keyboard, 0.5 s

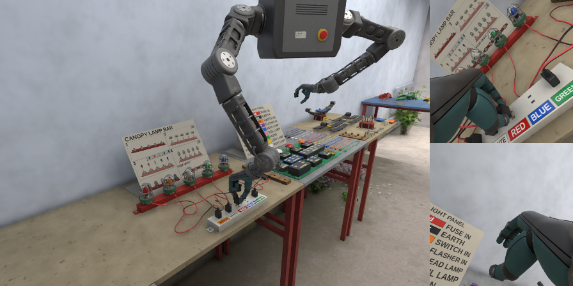R 521 262 1588, -27 82 51, -39 -58 72, 42, tips 15 18 124, 24 75 126, 6 75 125, -10 40 66. L 78 525 866, -17 98 -10, 66 3 -75, 8, tips 14 -32 123, 16 -64 125, 7 -45 63, -10 -43 56. Base. Camera 588, -1 32 95, 100 2 0

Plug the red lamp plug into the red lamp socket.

R> x1 L> d1 x8 thumb 1 -4 -2 index 2 3 -2
